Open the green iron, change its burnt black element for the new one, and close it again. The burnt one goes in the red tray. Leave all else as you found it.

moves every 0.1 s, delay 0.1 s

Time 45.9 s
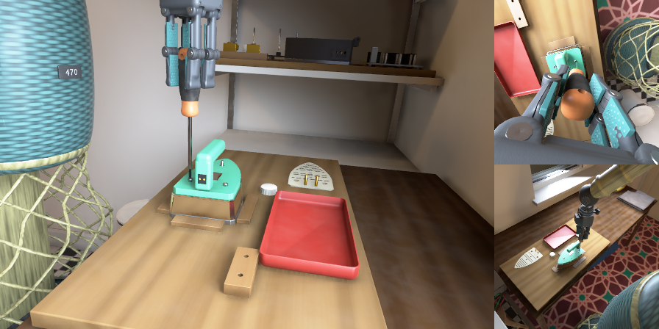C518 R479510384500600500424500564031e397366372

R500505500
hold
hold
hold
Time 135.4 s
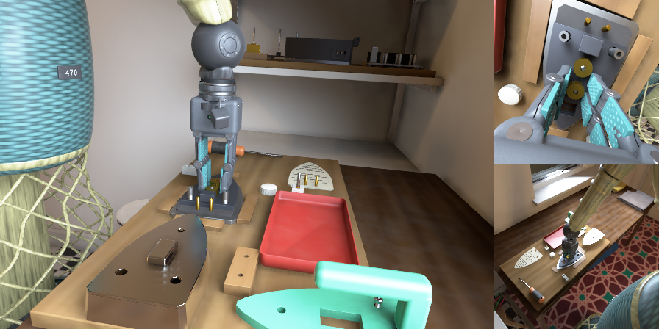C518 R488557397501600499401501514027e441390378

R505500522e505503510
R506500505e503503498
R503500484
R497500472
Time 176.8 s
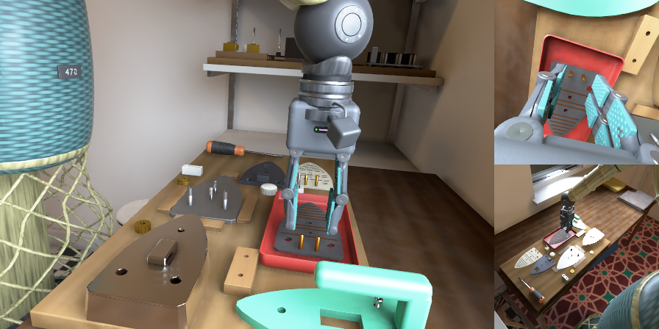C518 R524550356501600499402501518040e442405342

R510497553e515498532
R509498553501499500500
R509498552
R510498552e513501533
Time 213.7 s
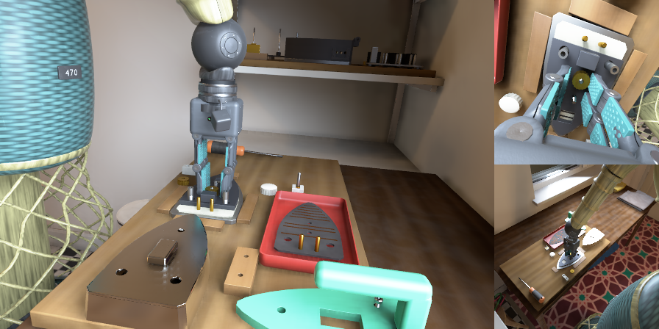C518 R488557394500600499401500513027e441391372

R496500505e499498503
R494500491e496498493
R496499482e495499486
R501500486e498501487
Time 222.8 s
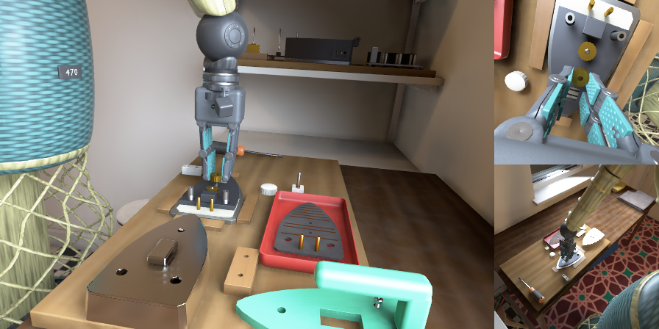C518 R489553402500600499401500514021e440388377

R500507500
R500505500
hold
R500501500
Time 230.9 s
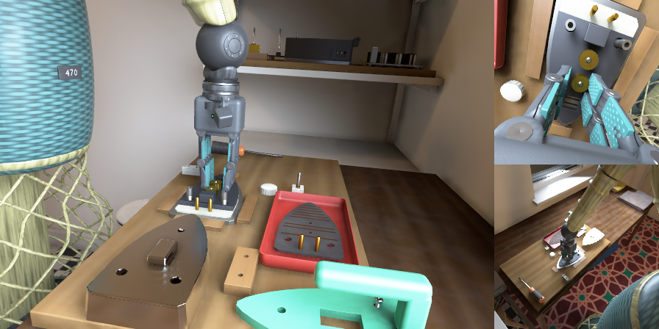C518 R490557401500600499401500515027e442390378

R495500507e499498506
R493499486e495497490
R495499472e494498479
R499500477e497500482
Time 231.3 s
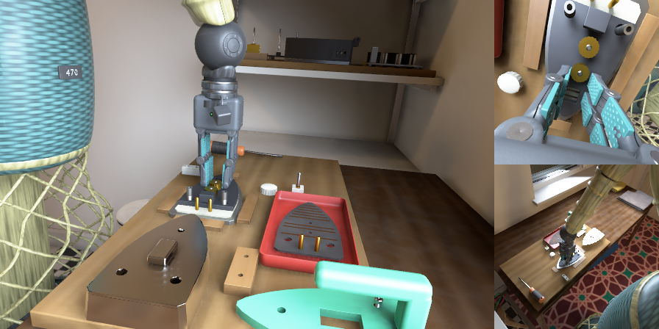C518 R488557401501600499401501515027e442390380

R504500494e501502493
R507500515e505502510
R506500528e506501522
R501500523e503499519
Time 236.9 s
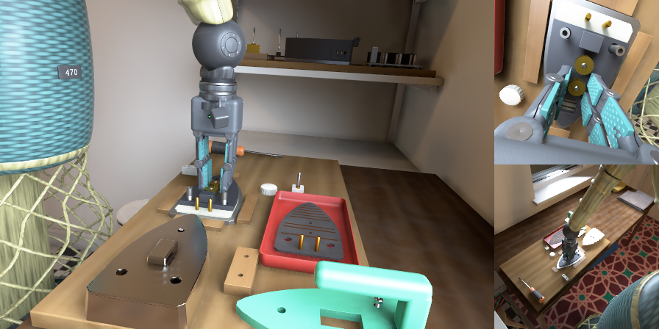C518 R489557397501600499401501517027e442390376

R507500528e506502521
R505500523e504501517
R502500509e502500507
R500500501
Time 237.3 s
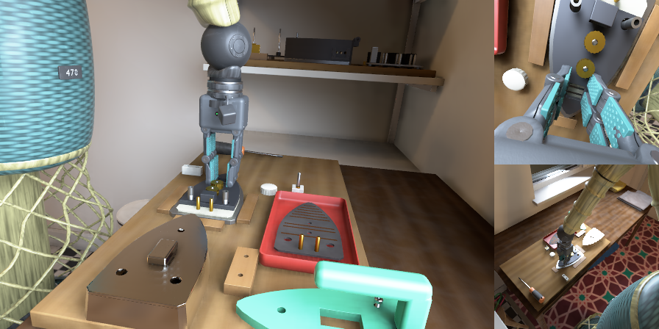C518 R491557405500600499401501517027e444391381

hold
hold
hold
R496499494500492500500
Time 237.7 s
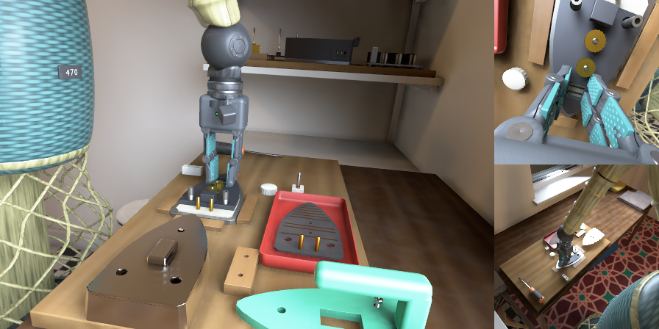C518 R491557405500600499401501517026e444391382

R493499488500484500500
R494500490500481500500
R497500496500483500474e499502485
R499500500500490500500e499502491
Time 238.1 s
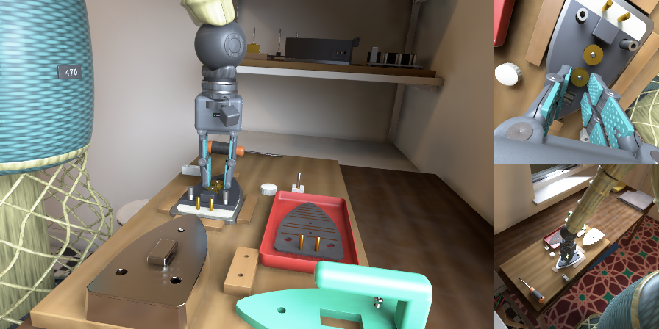C518 R489557402501600499400501495027e443391376

hold
R500500500500499500500
R500500501500502500500
R502500501500515500500
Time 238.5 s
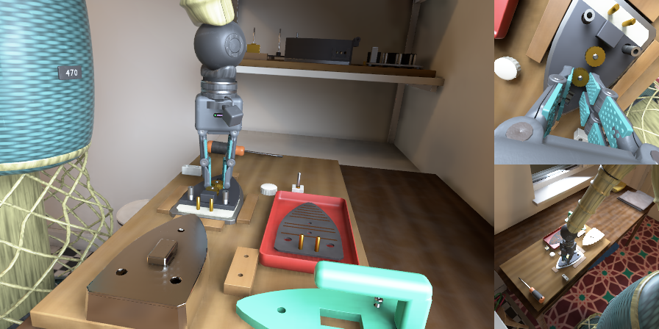C518 R488557402501600499401501489021e442391374

R504500500500529500500e501497519
R504500500500536500500e501496522
R504500499500536499500e501496522
R502500499500523499500
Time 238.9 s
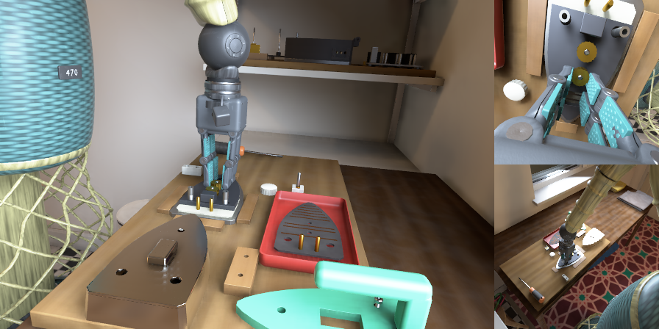C518 R490557402500600499405500530022e443390380

hold
hold
R499500500500501500510
R499500500499501501506
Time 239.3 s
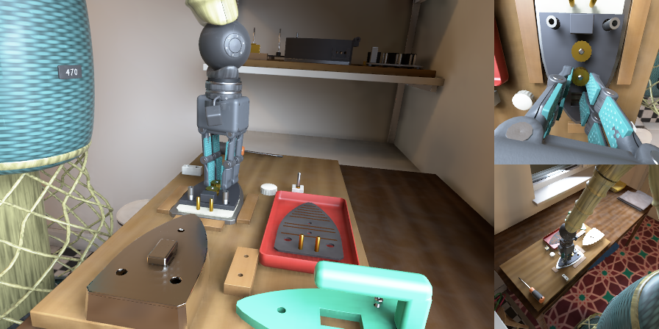C518 R491557401501600499409501542022e443390384

hold
R500500500500500500500
R500498500
R500490500
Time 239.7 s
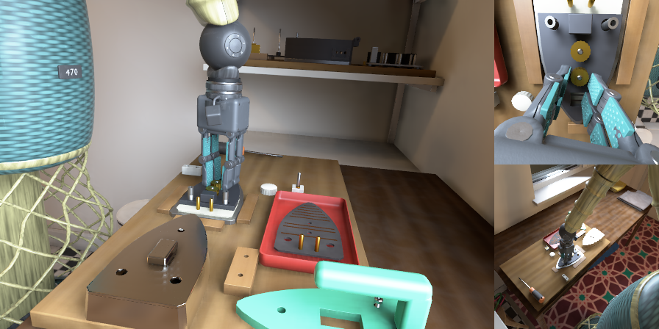C518 R490557401500600499410501543028e443390384

R503482501500499500500
R516481502500496500500
R530485502500493500508
R540492502500491500500e510512484
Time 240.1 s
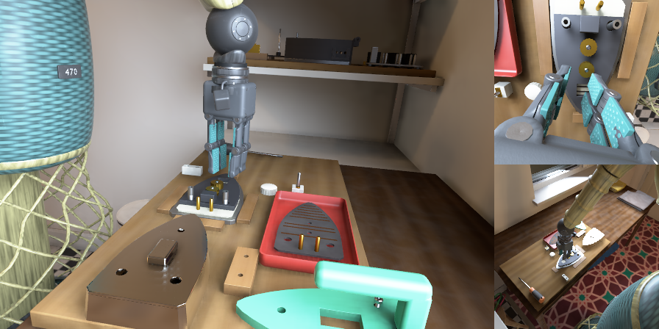C518 R495550402501600499408501540029e440387382

R544496503500491500500e515517484
R544497503500491500500e517518487
R543498503500490500500e518519490
R540500503500491499500e518519492
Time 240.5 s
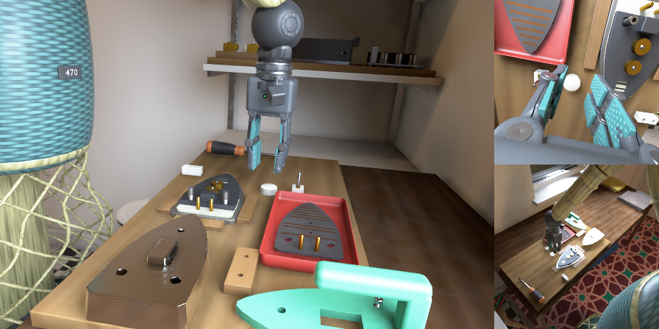C518 R514548403500600499403500526036e445394375

R535502503500492499500e516518494
R523506502500495499500e513514498
R511509501500498499500e509510501
R504507501500499499500
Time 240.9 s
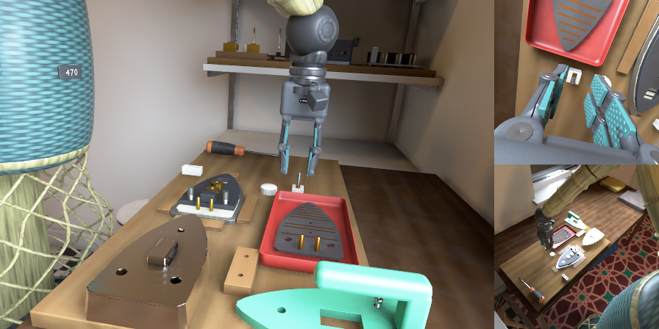C518 R527550403500600499401500517036e452401372

hold
hold
hold
hold
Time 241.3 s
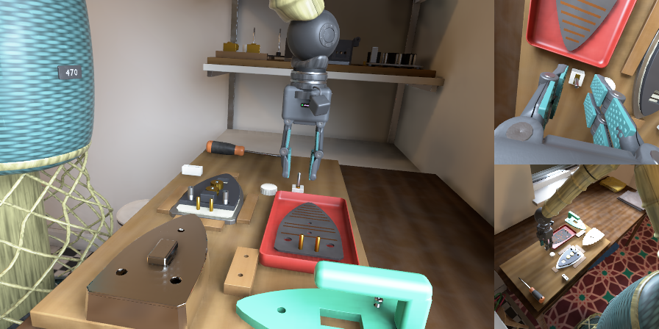C518 R527551404501600499401501516036e454403373

hold
R500500499
hold
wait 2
R500507500
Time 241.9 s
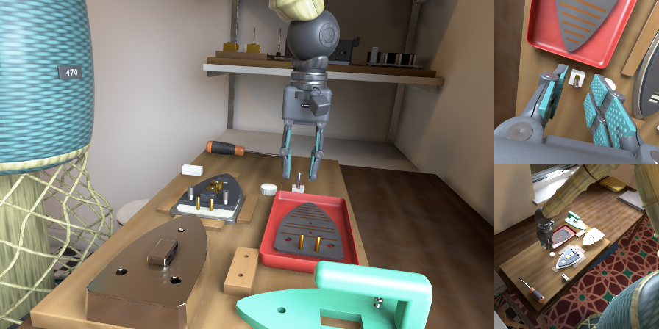C518 R527551403501600499401501516036e454403373

R500515500500499500500
R500519500
R500518500
R500512500
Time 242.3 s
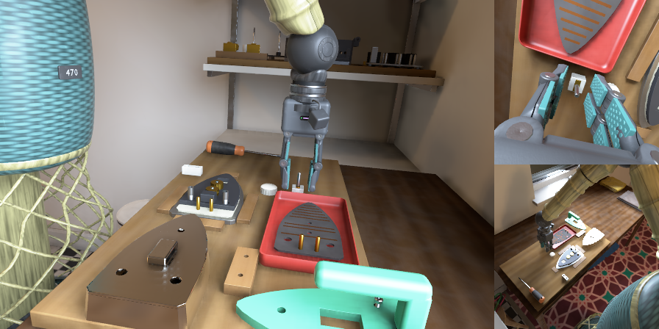C518 R527557403501600499401501515036e456406374

R500506500
hold
hold
R500500500500500500464
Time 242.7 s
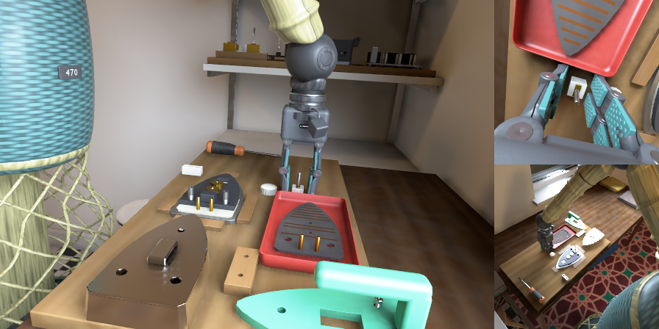C518 R527560403501600499401501515036e458408375

hold
hold
hold
R499498501
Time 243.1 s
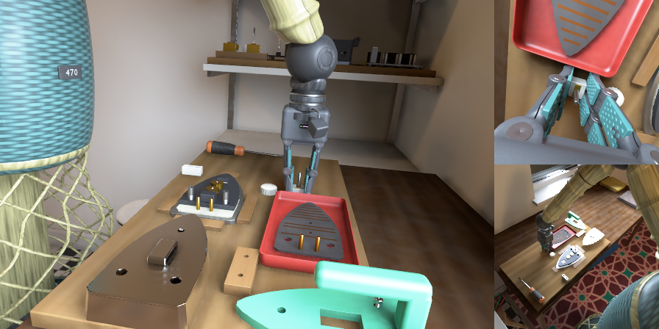C518 R527560403501600499401501515021e458408374

R499491501e496496496
R497484501e492491495
R485481501e486483498
R471482503500501500500e480477502
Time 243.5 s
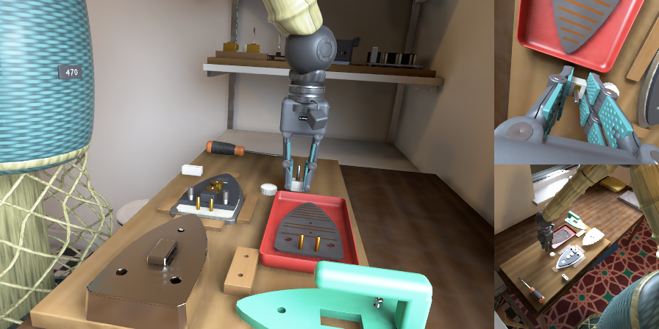C518 R526555403501600499401501515021e456406373

R458487505e477475505
R452491506500501501500e477475508
R449493505500501501500e477476509
R450495505500501501500e479479510
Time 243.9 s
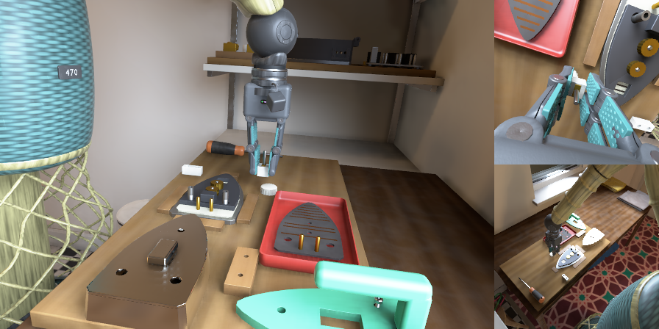C518 R508550406501600499401502517021e447395376

R457501505500501501500e485486510
R469507504
R484511502
R495511501
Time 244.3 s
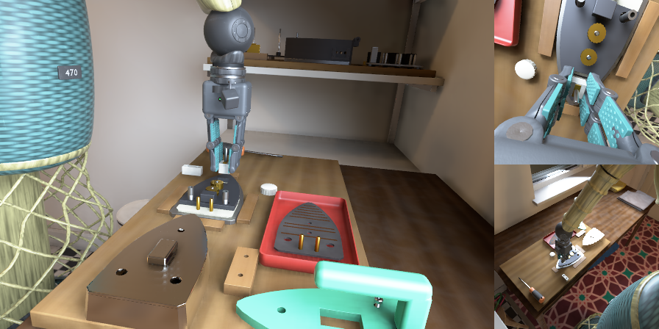C518 R492551407501600499402501518021e440388381

R499507500
hold
hold
R500501501
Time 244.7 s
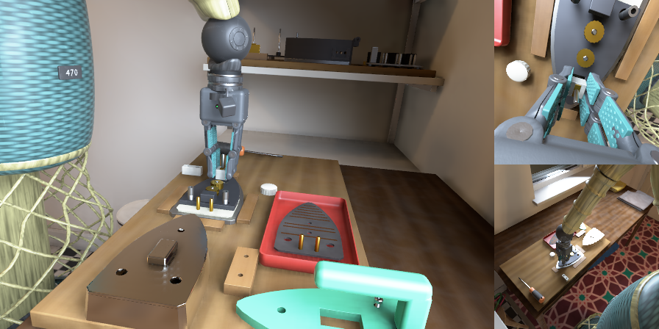C518 R491554407501600499402501518021e442389383

R501503501
R501505500
R500507500
R500507500
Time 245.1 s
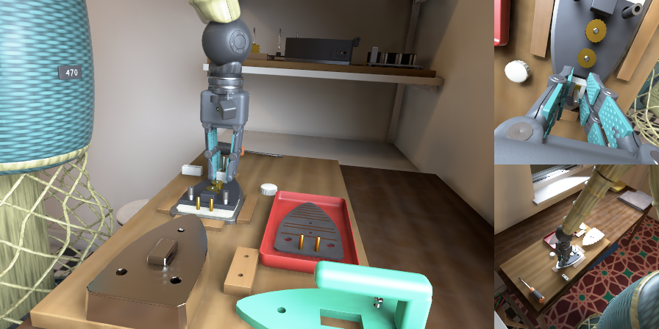C518 R491555408501600499402501518021e443390383

R500508500
R500509500
hold
hold
R499506500
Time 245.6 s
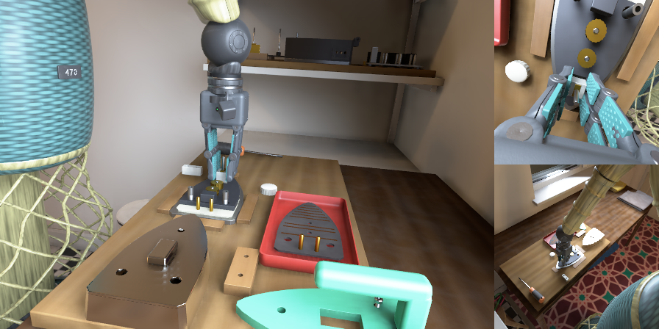C518 R491555408501600500402501518021e443390383

R499503500
R499502499
R499502498
R500502498
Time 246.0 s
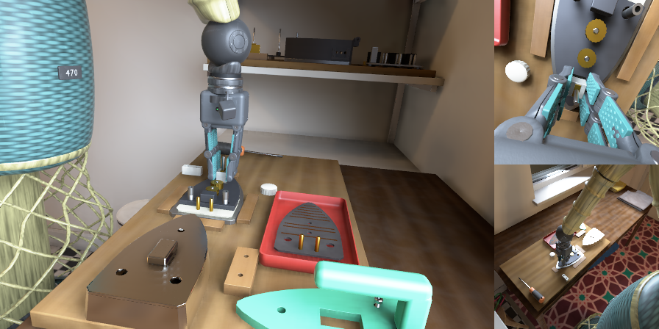C518 R491555408501600499402501518021e443390383

R501502499
hold
R501500502
R501500502
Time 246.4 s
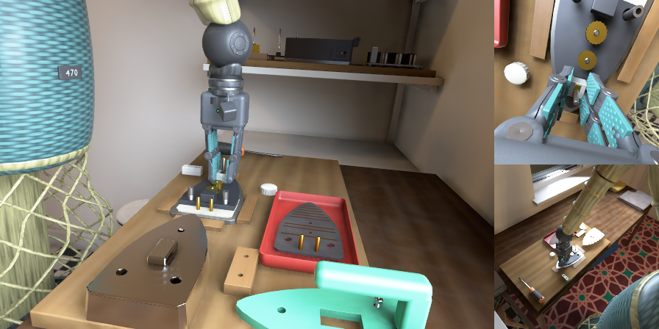C518 R491556407500600499402501517021e443390383

R500500502
R500500503
R499500503
R498500503
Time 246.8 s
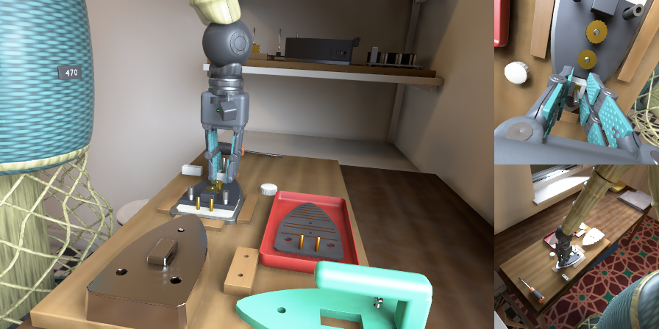C518 R491556407500600499402501518021e443390385

R498500502
R498500501
R498500501
R499500500
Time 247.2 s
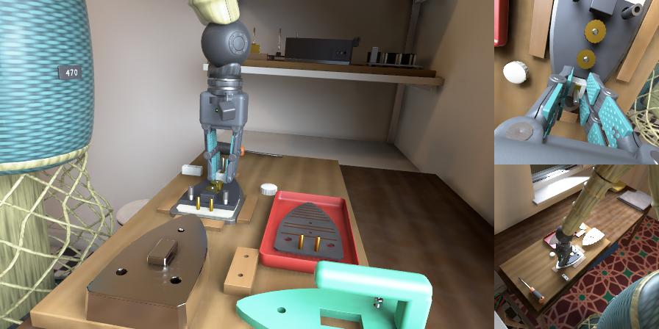C518 R491556408501600498402501518021e443390385

R499500499
R500500499e501501494
Re501501495
R501500501
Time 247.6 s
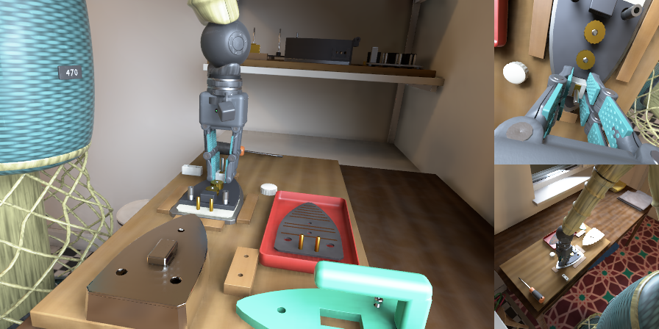C518 R491556407501600499402501518021e443390384

hold
R500502501
R500504501
R500504501
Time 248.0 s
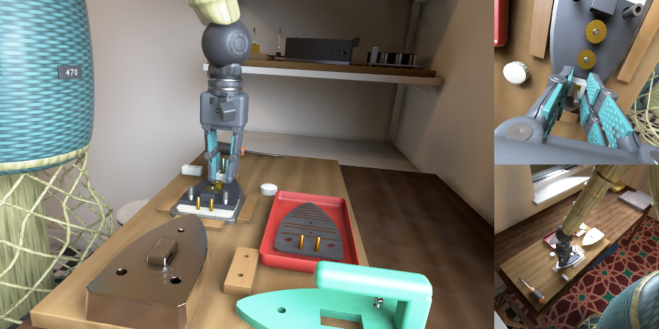C518 R491556407501600499402501517021e444390383

R500502501
hold
hold
R500502501500500500515
hold
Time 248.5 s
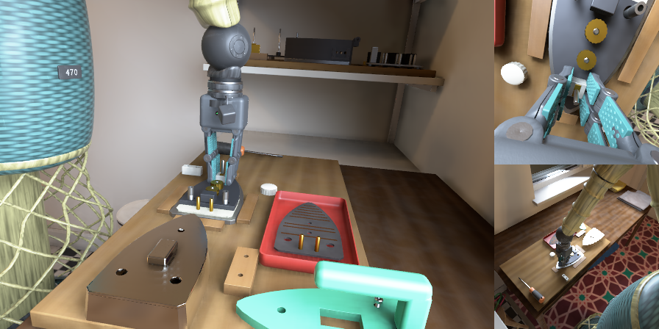C518 R491557407500600499402501518021e444391384

hold
R500502500
R500496500
R500485500
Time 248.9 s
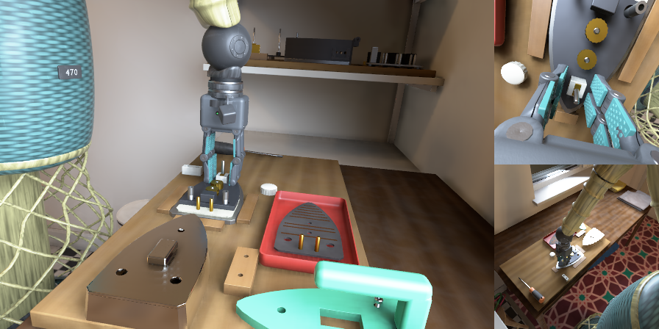C518 R491557408500600499402500518036e444391383

R498472501
R496461503e471478488
R487469512e474480497
R472491523500499500500e485487517
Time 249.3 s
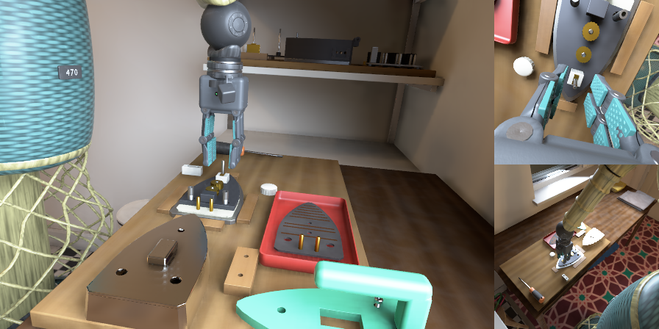C518 R490546408501600499402501517036e436384381

R465509530500499500519e495494532
R466516529e501498536
R474516521e505502530
R484516512e508505521
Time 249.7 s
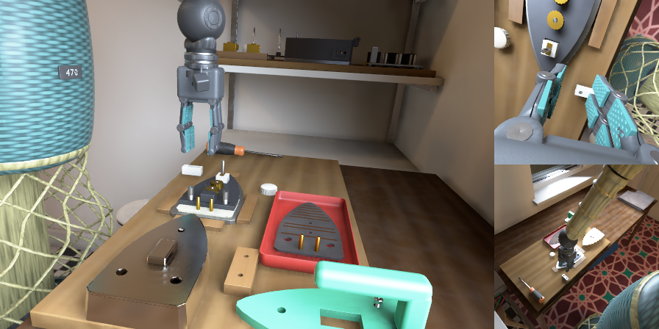C518 R479546418501600499401501517041e432381393

R492512506e507506511
R497506503e504504503
Re501501499
hold
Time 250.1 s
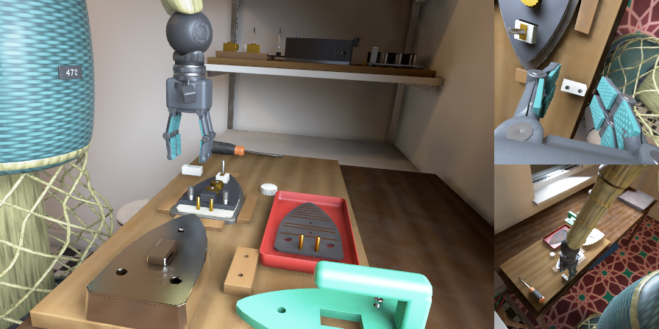C518 R472552423501600499401501517055e434382399

hold
R500508500
R500515500
R500519500
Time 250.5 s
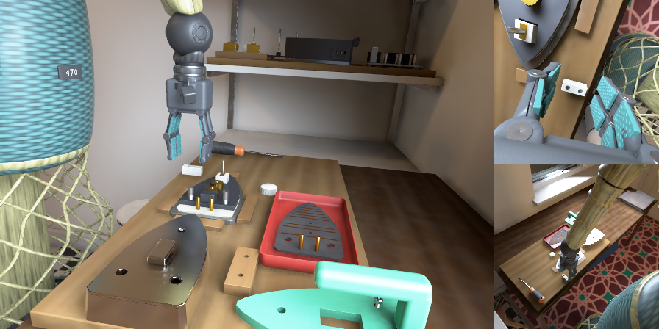C518 R472553423501600499401501517055e435383400

R500518500499499500500
R499512500
R500506500500500500500
hold
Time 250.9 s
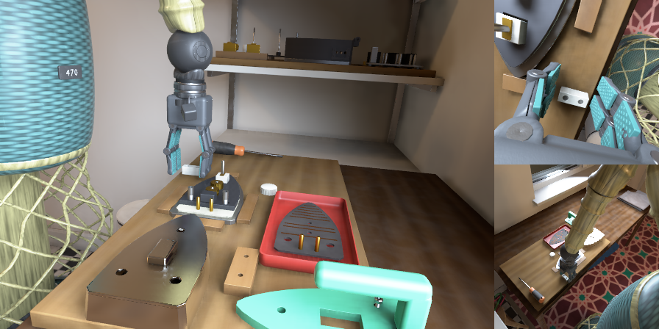C518 R473560423501600498401501516055e441388405

hold
R500499500500500500460
R499499501500500500460
R500500500500500500460
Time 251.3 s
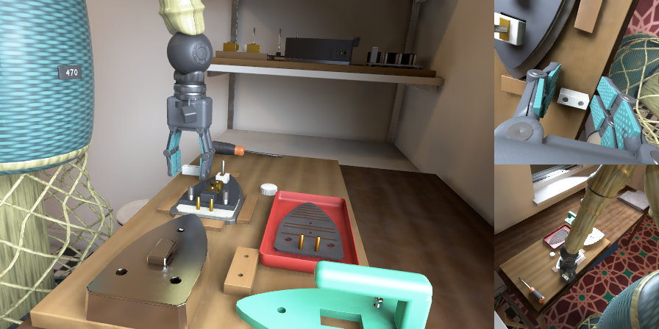C518 R473561423501600499401501516054e441388405

R500500500500500500460
R500499500
R500492500
R501485497e489490486
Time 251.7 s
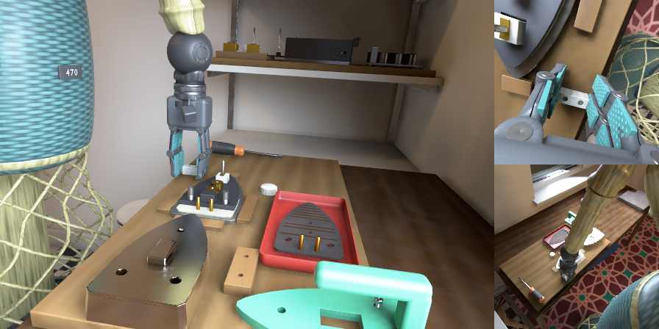C518 R473560423500600499401501516041e441388405

R504481484e488489473
R508482470e488490462
R511487458e491494455
R512492452e493498455
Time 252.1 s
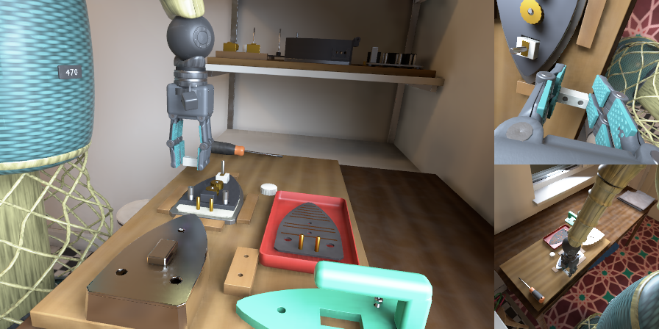C518 R474554418501600499401501516041e436383394

R513494451e493500456
R513494450e491501458
R513493449e490502459
R513494450e489503460
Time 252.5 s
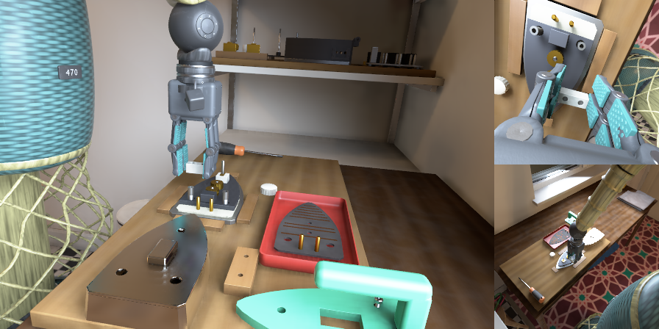C518 R479550395500600500401500516041e432384373

R512497456e492505467
R510501465e496506476
R506505479
R503508492
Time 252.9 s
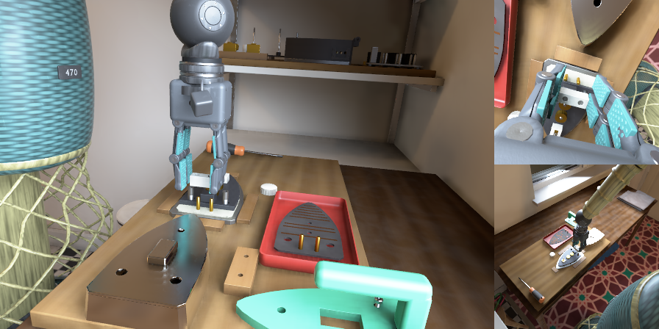C518 R484549375500600500401500516041e429386356

R501506499
hold
hold
hold
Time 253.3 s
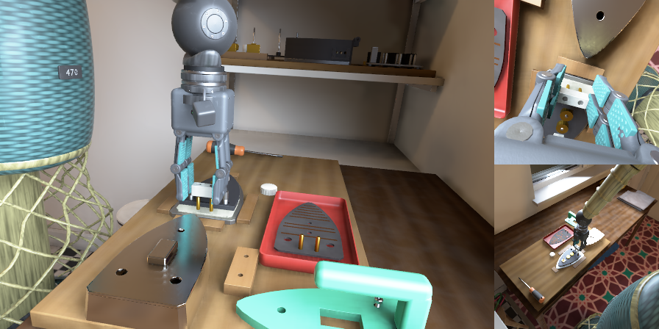C518 R485551373500600499401501516041e431387356

R499500501
hold
R500501501
R500502501
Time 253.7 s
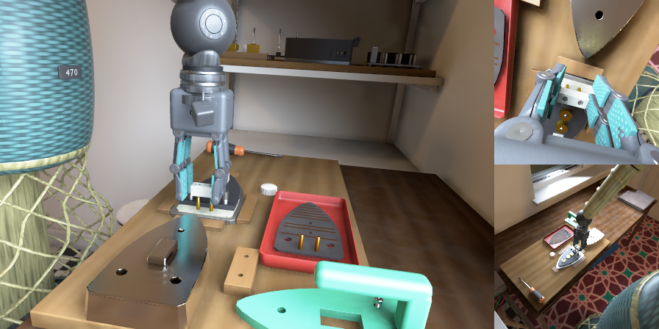C518 R485551373500600499401501516041e431387357

R500505500
R500506500
R500504500
hold
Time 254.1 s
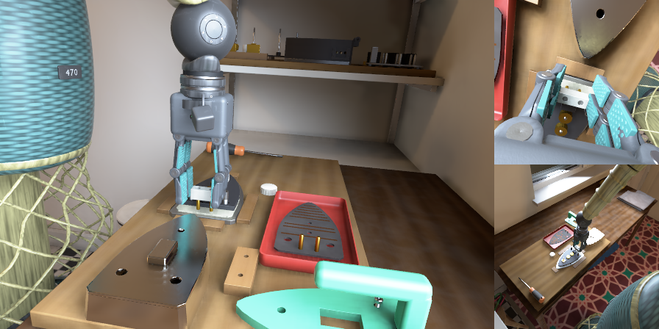C518 R485553373500600499401500516041e432388357

hold
R500502500
R500506500
R500509501
